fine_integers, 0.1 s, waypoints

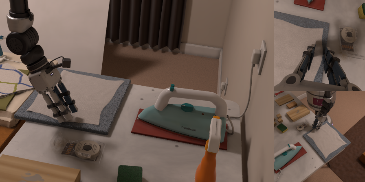R 457 -3 46, 35 -37 -86, -73 -68 -1, 34. Camera 14 -976 764, 51 69 -51, 83 -55 8
45705,-330,4639,26081,-11440,7136,3378

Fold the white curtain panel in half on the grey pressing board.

45574,-268,4115,26070,-11392,7002,3385
